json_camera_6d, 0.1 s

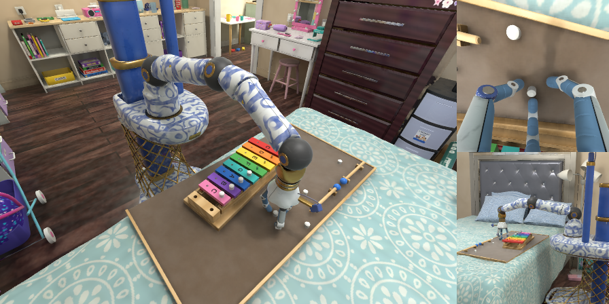R 149 186 668, -1 72 69, -92 26 -28, 41, tips 0 -25 147, 30 17 147, -22 13 147. Base. Camera 597, 1 -77 -64
{"arm": {"position": [0.149, 0.186, 0.668], "rotation": [0.385, 0.641, -0.664, -0.923, 0.262, -0.282], "gripper": 0.041, "thumb": [0.000, -0.025, 0.147], "index": [0.030, 0.017, 0.147], "middle": [-0.022, 0.013, 0.147]}, "base": [0.000, 0.000, 0.000]}

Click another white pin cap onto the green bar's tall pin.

{"arm": {"position": [0.148, 0.186, 0.670], "rotation": [0.377, 0.631, -0.678, -0.926, 0.249, -0.284], "gripper": 0.036, "thumb": [0.000, -0.022, 0.147], "index": [0.025, 0.014, 0.147], "middle": [-0.019, 0.011, 0.147]}, "base": [0.000, 0.000, 0.000]}
